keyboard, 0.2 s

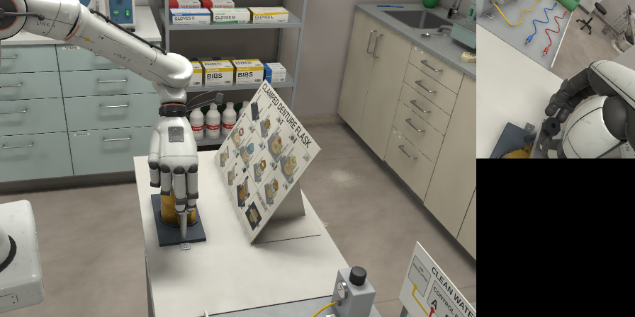R -91 695 945, -2 100 0, 16 1 -99, 35, tips 21 39 176, 34 94 178, 9 95 178, -14 58 92, -31 57 83. Base. Camera 824, 3 52 85, 100 -6 0

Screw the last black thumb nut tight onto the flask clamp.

> a1 s1 q22 ring 0 -1 0 little 0 -1 0
